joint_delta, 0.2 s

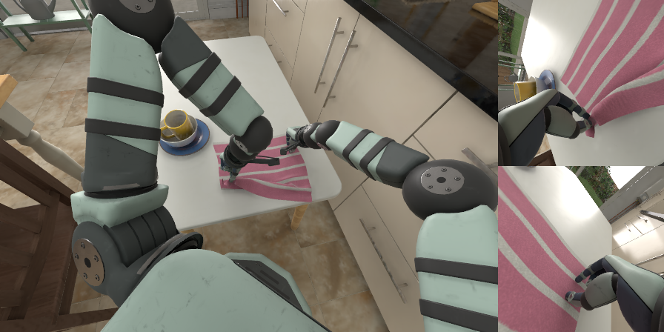R joints 103 -13 51 63 26 -2 -44, 570 156 565, 3 3 -100, 73 68 5, 12, tips 12 22 105, 13 55 106, 6 36 63, -8 34 56. L joints 137 23 37 138 65 -11 48, 329 242 610, -39 -5 -92, -59 -75 30, 0, tips 12 -34 104, 16 -44 105, 5 -38 53, -8 -36 47. Torso joints 408. Camera 111 39 1128, 46 29 -84, 54 -84 0

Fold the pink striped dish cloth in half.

R459447477364487432473499t500501500i500501500m500500499r500500500 L481464524487492487532501t503487495i500514494m500500500r500501501
